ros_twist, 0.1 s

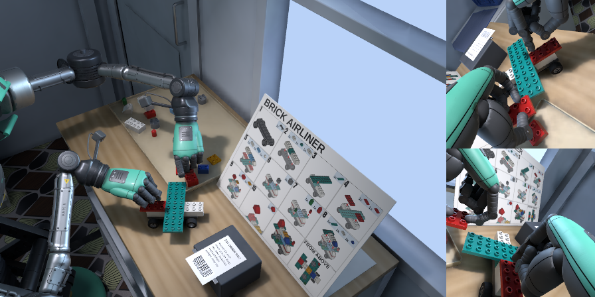R 494 40 918, 50 1 -86, 82 -30 48, 0, tips 21 44 80, 17 48 125, 6 44 75, -10 40 66, -22 39 60. L 558 140 909, -2 0 -100, -2 100 0, 8, tips 18 -31 106, 18 -63 107, 6 -45 63, -10 -43 57, -22 -42 52. Base. Camera 622 -628 1717, 4 72 -69, 100 -6 0

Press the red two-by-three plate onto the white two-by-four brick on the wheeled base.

right_twist: {linear: {x: 0.000, y: 0.000, z: 0.000}, angular: {x: 0.00, y: 0.00, z: 0.00}}
right_gripper: {position: 0.000}
right_thumb: {thumb_x: 0.000, thumb_y: 0.000, thumb_z: 0.000}
right_index: {index_x: 0.000, index_y: 0.000, index_z: 0.000}
right_middle: {middle_x: 0.000, middle_y: 0.000, middle_z: 0.000}
right_ring: {ring_x: 0.000, ring_y: 0.000, ring_z: 0.000}
right_little: {little_x: 0.000, little_y: 0.000, little_z: 0.000}
left_twist: {linear: {x: 0.046, y: -0.233, z: -0.001}, angular: {x: -0.01, y: 0.04, z: -0.10}}
left_gripper: {position: 0.000}
left_thumb: {thumb_x: 0.000, thumb_y: -0.010, thumb_z: 0.000}
left_index: {index_x: 0.000, index_y: 0.000, index_z: 0.000}
left_middle: {middle_x: 0.000, middle_y: 0.000, middle_z: 0.000}
left_ring: {ring_x: 0.000, ring_y: 0.000, ring_z: 0.000}
left_little: {little_x: -0.005, little_y: 0.000, little_z: -0.011}
cmd_vel: {linear: {x: 0.000, y: 0.000}, angular: {z: 0.00}}
